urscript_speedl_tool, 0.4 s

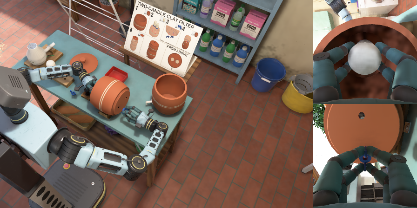R -92 1263 743, -86 0 51, -4 100 -8, 0, tips 18 -5 130, 19 9 130, -19 7 130, -19 -7 130. L -249 1259 839, 65 11 -75, 1 99 16, 33, tips 19 24 130, 19 -25 130, -19 -25 130, -19 25 130. Base. Camera 2194, 5 85 53, 100 -6 0

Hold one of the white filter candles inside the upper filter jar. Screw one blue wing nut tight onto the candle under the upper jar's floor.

speedl(in_tool([0.002, 0.001, 0.019, 0.00, 0.00, 0.00]), a=5) # right
rq_move(255) # right
set_thumb([0.000, 0.000, 0.000]) # right
set_index([0.000, 0.000, 0.000]) # right
set_middle([0.000, 0.000, 0.000]) # right
set_ring([0.000, 0.000, 0.000]) # right
speedl(in_tool([-0.008, 0.003, 0.045, 0.09, 0.00, 0.04]), a=5) # left
rq_move(215) # left
set_thumb([0.000, 0.000, 0.000]) # left
set_index([0.000, 0.000, 0.000]) # left
set_middle([0.000, 0.000, 0.000]) # left
set_ring([0.000, 0.000, 0.000]) # left
set_base([0.000, 0.000, 0.000])
